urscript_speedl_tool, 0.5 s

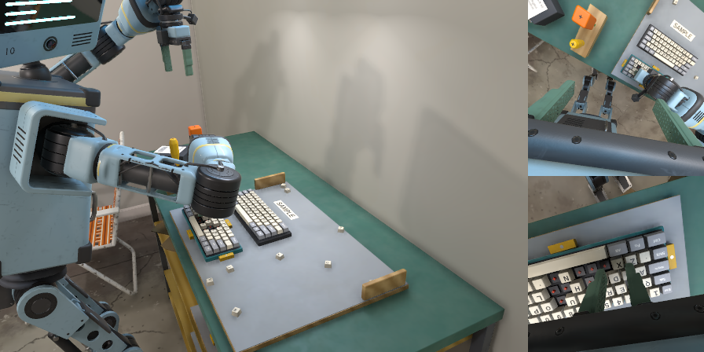R -228 599 1051, -17 99 1, -37 -7 93, 27. L -266 201 1197, 0 100 0, 66 0 -75, 110. Base. Camera 1516, -2 43 90, 100 5 0

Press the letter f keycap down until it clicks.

speedl(in_tool([0.001, -0.004, -0.049, -0.01, 0.00, 0.05]), a=5) # right
rq_move(191) # right
speedl(in_tool([0.000, 0.000, 0.000, 0.00, 0.00, 0.00]), a=5) # left
rq_move(0) # left
set_base([0.000, 0.000, 0.000])
